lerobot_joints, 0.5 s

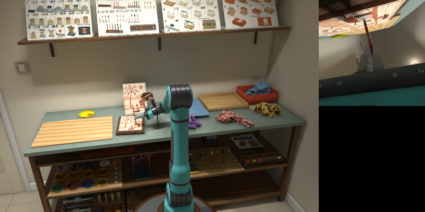R joints -35 -4 128 77 77 -123, 346 462 94, -51 81 -31, -85 -53 0, 6. Base. Camera -957 -462 905, 79 45 -42, 48 -88 -3
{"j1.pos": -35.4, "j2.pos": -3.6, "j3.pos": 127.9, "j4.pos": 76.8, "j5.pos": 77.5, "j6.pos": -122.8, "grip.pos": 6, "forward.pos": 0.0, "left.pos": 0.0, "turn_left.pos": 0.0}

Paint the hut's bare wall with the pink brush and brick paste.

{"j1.pos": -35.2, "j2.pos": -2.8, "j3.pos": 127.2, "j4.pos": 76.5, "j5.pos": 77.7, "j6.pos": -122.7, "grip.pos": 0, "forward.pos": 0.0, "left.pos": -0.1, "turn_left.pos": 0.0}
